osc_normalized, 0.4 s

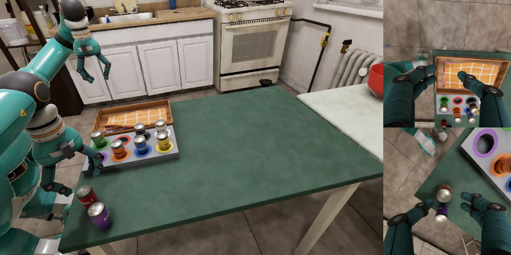R 393 -175 106, 0 0 -100, 71 71 0, 51, tips 0 -35 145, 12 34 146, -12 34 146. L 382 282 179, 0 0 -100, 100 1 0, 40, tips 0 29 145, 12 -28 147, -12 -28 146. Base. Camera 621 -524 480, 12 78 -61, 98 -20 -6

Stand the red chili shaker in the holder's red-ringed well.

[-0.032, -0.048, -0.180, 0.000, 0.000, 0.000, 0.18, 0.000, 0.000, 0.000, 0.000, 0.000, 0.000, 0.000, 0.000, 0.000, 0.000, 0.000, 0.000, 0.000, 0.000, 0.000, 0.36, 0.000, 0.000, 0.000, 0.000, 0.000, 0.000, 0.000, 0.000, 0.000, 0.000, 0.000, 0.000]
